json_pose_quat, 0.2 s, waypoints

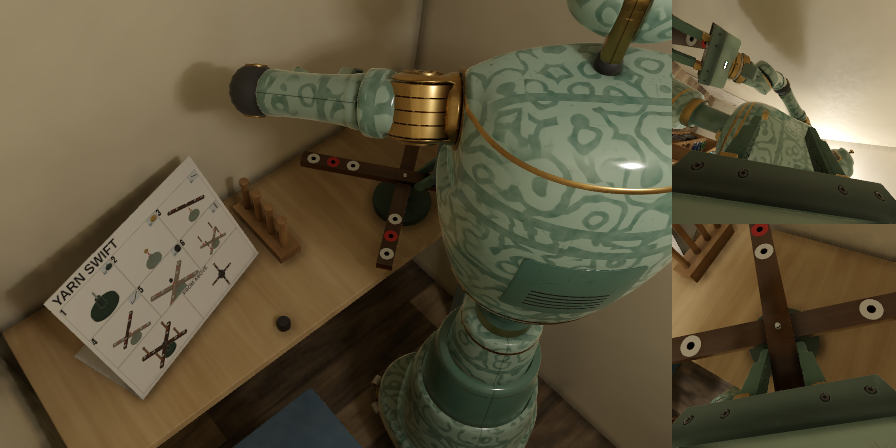R 326 178 104, 15 56 -81, 98 -17 6, 36. L 325 267 342, -21 -98 4, 26 -2 96, 62. Base. Camera -690 325 1261, 60 4 -80, 7 -100 0
{"right": {"position": [0.326, 0.178, 0.104], "rotation": [0.175, -0.724, -0.619, -0.250], "gripper": 0.036}, "left": {"position": [0.325, 0.267, 0.342], "rotation": [0.700, 0.694, 0.020, -0.169], "gripper": 0.062}, "base": [0.000, 0.000, 0.000]}

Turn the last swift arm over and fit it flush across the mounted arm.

{"right": {"position": [0.327, 0.180, 0.101], "rotation": [0.174, -0.726, -0.617, -0.247], "gripper": 0.025}, "left": {"rotation": [0.701, 0.693, 0.020, -0.169]}}
